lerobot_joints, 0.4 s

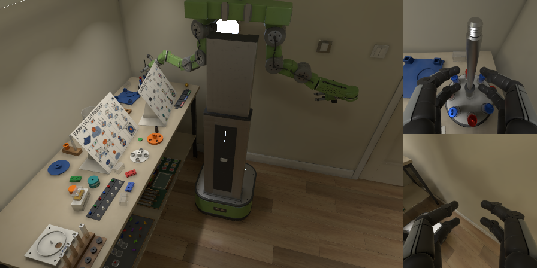R joints 88 7 55 15 105 -144 26, 264 -546 160, 67 51 -54, 60 -80 0, 40, tips 18 -28 147, 18 28 146, -18 28 146, -18 -28 147. L joints 55 -4 48 43 -21 -53 151, 342 748 138, 5 79 -62, 100 -7 0, 36, tips 18 26 146, 18 -26 147, -18 -25 146, -18 26 146. Torso joints 824. Base. Camera -1453 -208 1150, 74 21 -64, 26 -97 -1
{"right_j1.pos": 88.3, "right_j2.pos": 7.3, "right_j3.pos": 55.1, "right_j4.pos": 15.1, "right_j5.pos": 104.8, "right_j6.pos": -144.5, "right_j7.pos": 25.7, "right_grip.pos": 32, "right_thumb_x.pos": 18.4, "right_thumb_y.pos": -28.1, "right_thumb_z.pos": 146.6, "right_index_x.pos": 18.4, "right_index_y.pos": 28.1, "right_index_z.pos": 146.5, "right_middle_x.pos": -18.4, "right_middle_y.pos": 28.1, "right_middle_z.pos": 146.2, "right_ring_x.pos": -18.4, "right_ring_y.pos": -28.0, "right_ring_z.pos": 146.6, "left_j1.pos": 55.0, "left_j2.pos": -4.3, "left_j3.pos": 48.0, "left_j4.pos": 43.2, "left_j5.pos": -21.4, "left_j6.pos": -52.6, "left_j7.pos": 150.9, "left_grip.pos": 28, "left_thumb_x.pos": 18.4, "left_thumb_y.pos": 25.7, "left_thumb_z.pos": 146.5, "left_index_x.pos": 18.4, "left_index_y.pos": -26.0, "left_index_z.pos": 146.7, "left_middle_x.pos": -18.4, "left_middle_y.pos": -25.4, "left_middle_z.pos": 146.3, "left_ring_x.pos": -18.4, "left_ring_y.pos": 25.5, "left_ring_z.pos": 146.2, "t1.pos": 823.9, "forward.pos": 0.0, "left.pos": 0.0, "turn_left.pos": 0.0}

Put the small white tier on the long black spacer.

{"right_j1.pos": 88.3, "right_j2.pos": 7.2, "right_j3.pos": 55.2, "right_j4.pos": 15.1, "right_j5.pos": 104.9, "right_j6.pos": -144.5, "right_j7.pos": 25.8, "right_grip.pos": 32, "right_thumb_x.pos": 18.4, "right_thumb_y.pos": -27.5, "right_thumb_z.pos": 146.9, "right_index_x.pos": 18.4, "right_index_y.pos": 28.6, "right_index_z.pos": 146.4, "right_middle_x.pos": -18.4, "right_middle_y.pos": 28.4, "right_middle_z.pos": 146.2, "right_ring_x.pos": -18.4, "right_ring_y.pos": -28.0, "right_ring_z.pos": 146.0, "left_j1.pos": 58.2, "left_j2.pos": -2.3, "left_j3.pos": 54.8, "left_j4.pos": 42.8, "left_j5.pos": -8.7, "left_j6.pos": -56.6, "left_j7.pos": 135.1, "left_grip.pos": 31, "left_thumb_x.pos": 18.4, "left_thumb_y.pos": 27.7, "left_thumb_z.pos": 146.5, "left_index_x.pos": 18.4, "left_index_y.pos": -28.0, "left_index_z.pos": 146.7, "left_middle_x.pos": -18.4, "left_middle_y.pos": -28.4, "left_middle_z.pos": 146.3, "left_ring_x.pos": -18.4, "left_ring_y.pos": 27.6, "left_ring_z.pos": 146.2, "t1.pos": 823.9, "forward.pos": -0.1, "left.pos": -0.2, "turn_left.pos": 0.0}
